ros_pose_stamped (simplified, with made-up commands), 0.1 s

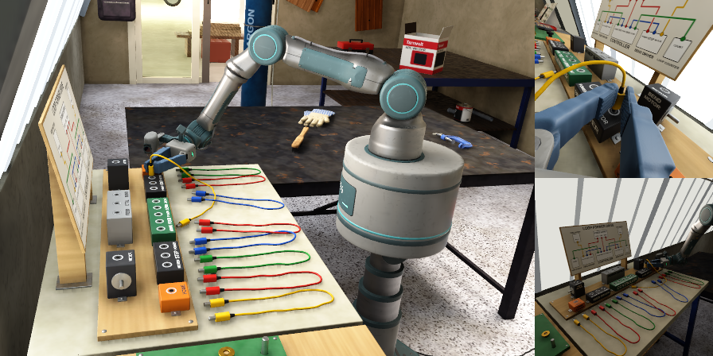R 735 -52 78, 57 81 -13, 82 -58 0, 11. Base. Camera 630 1396 655, -15 -91 -38, -99 13 7
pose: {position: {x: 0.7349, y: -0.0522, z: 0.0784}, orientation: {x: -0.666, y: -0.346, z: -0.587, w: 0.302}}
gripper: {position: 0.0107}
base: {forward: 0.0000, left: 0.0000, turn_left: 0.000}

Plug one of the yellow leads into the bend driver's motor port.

pose: {position: {x: 0.7349, y: -0.0526, z: 0.0731}, orientation: {x: -0.668, y: -0.347, z: -0.586, w: 0.301}}
gripper: {position: 0.0000}
base: {forward: 0.0002, left: 0.0002, turn_left: 0.000}
